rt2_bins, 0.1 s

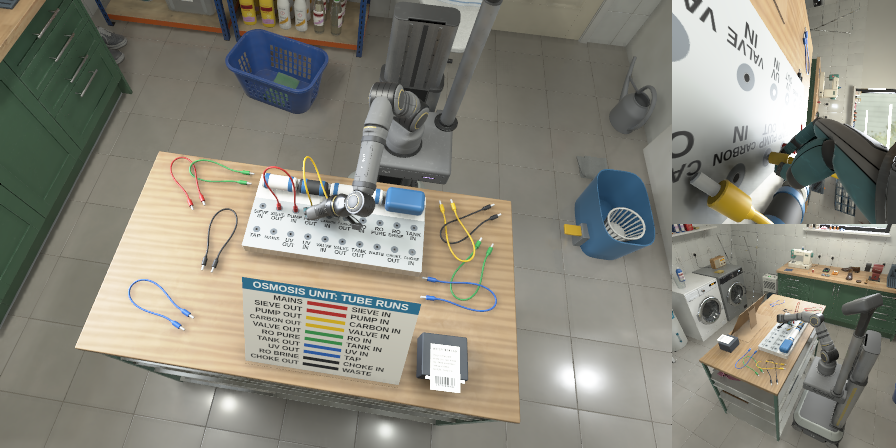R 459 -267 60, -56 -33 -76, 50 -86 0, 0, tips 8 36 101, 14 44 104, 6 38 52. Base. Camera 1065 -116 1191, -45 -5 -89, -16 99 2

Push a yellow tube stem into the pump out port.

0 128 128 129 128 128 128 255 127 120 132 126 135 132 128 128 129 128 128 128
